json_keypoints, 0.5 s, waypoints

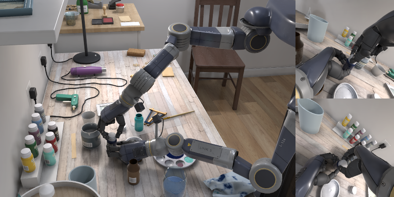R 674 -15 81, 0 -1 -100, 100 3 0, 21, tips 22 30 123, 23 67 125, 4 66 124, -9 40 58, -21 40 53. L 669 -5 34, 56 -72 -40, -81 -58 -9, 26, tips 16 -26 124, 23 -69 125, 6 -65 124, -10 -41 57, -22 -41 52. Camera 693 847 768, -14 -84 -53, -99 16 2
{"right": {"points": [673.4, -14.1, 200.8, 653.2, -15.7, 80.8, 694.5, -14.2, 80.9], "thumb": [22.0, 30.2, 123.1], "index": [23.3, 67.3, 125.1], "middle": [4.1, 65.7, 124.5], "ring": [-9.4, 40.0, 58.3], "little": [-21.1, 39.8, 53.1]}, "left": {"points": [602.1, 82.4, 82.6, 650.7, -17.8, 32.3, 687.9, 8.8, 36.4], "thumb": [16.2, -26.4, 124.0], "index": [23.2, -69.1, 125.1], "middle": [5.9, -65.5, 124.2], "ring": [-9.8, -40.6, 57.1], "little": [-21.6, -40.8, 51.6]}}

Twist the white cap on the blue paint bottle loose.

{"right": {"points": [673.2, -12.4, 199.2, 663.2, -21.7, 79.1, 683.2, -1.9, 79.2], "thumb": [13.7, 46.1, 117.9], "index": [22.5, 57.9, 122.9], "middle": [6.2, 57.3, 121.5], "ring": [-10.0, 42.7, 55.8], "little": [-21.4, 41.8, 50.6]}, "left": {"points": [603.3, 81.4, 83.3, 654.3, -16.5, 32.7, 684.1, 4.3, 35.7], "thumb": [15.1, -32.7, 122.7], "index": [23.1, -64.4, 124.0], "middle": [5.9, -64.3, 123.9], "ring": [-9.8, -42.0, 59.4], "little": [-20.8, -40.5, 53.8]}}
